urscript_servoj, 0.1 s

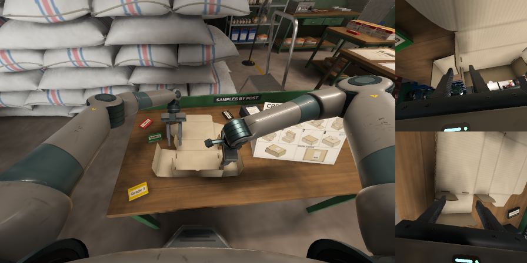R joints 89 32 -112 133 57 -79 17, 486 -120 102, 29 0 -96, 96 1 29, 87. L joints 78 13 -104 51 120 -104 37, 573 124 67, -70 -3 -71, 1 -100 3, 46. Torso joints 751. Base. Head 0 49. Camera 134 0 673, 66 0 -75, 0 -100 0
servoj([1.5608, 0.5615, -1.9509, 2.3201, 0.9961, -1.3718, 0.2910]) # right
rq_move(81) # right
servoj([1.3644, 0.2264, -1.8204, 0.8860, 2.0946, -1.8154, 0.6512]) # left
rq_move(163) # left
set_torso([0.751])
set_base([0.000, 0.000, 0.0000])
set_head([0.0014, 0.8515])

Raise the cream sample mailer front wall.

servoj([1.5493, 0.5601, -1.9615, 2.3212, 0.9577, -1.3777, 0.3027]) # right
rq_move(80) # right
servoj([1.3622, 0.1780, -1.8145, 0.7359, 2.0045, -1.7128, 0.5219]) # left
set_base([0.000, 0.000, -0.0001])
set_head([-0.0014, 0.8502])
